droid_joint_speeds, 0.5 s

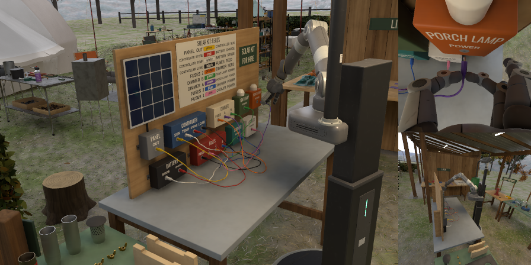R joints 40 53 14 80 15 36 9, 750 -285 217, 47 17 -86, 34 -94 0, 6, tips 0 -17 159, 30 94 177, 0 12 161, -30 101 175. Torso joints 897. Base. Camera -923 1365 851, 78 -53 -33, -57 -82 -4

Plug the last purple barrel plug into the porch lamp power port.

[-0.13, 0.04, -0.11, -0.15, -0.10, 0.15, 0.10, 1.00, 0.000, 0.000, 0.000, 0.000, 0.000, -0.002, 0.000, 0.000, 0.000, 0.000, 0.000, 0.000, 0.000, 0.000, 0.000, 0.000]
